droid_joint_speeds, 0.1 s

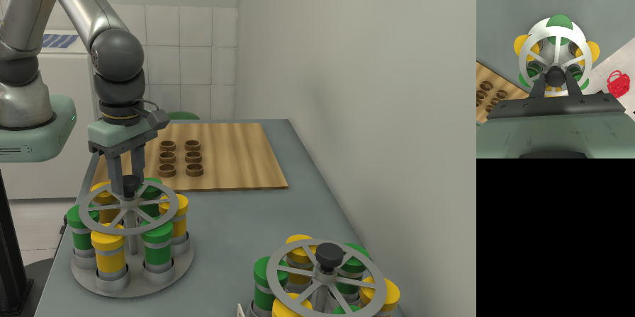R joints 50 41 -12 71 8 68 -21, 379 -523 1017, -1 0 -100, -65 -76 0, 38. Torso joints 529. Base. Camera 469 -1188 1414, 14 87 -47, 99 -13 5

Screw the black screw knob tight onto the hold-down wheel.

[-0.25, 0.04, -0.44, 0.01, 0.34, 0.03, 1.88, 0.74, 0.000, 0.000, 0.000, 0.00]
